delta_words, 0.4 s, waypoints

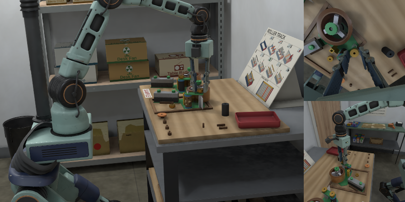R 166 504 1724, 0 100 0, 91 0 -41, 32. Base. Camera 614, -2 31 95, 100 5 0

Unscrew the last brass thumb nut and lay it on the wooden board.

R right 0 cw 32 B500500500
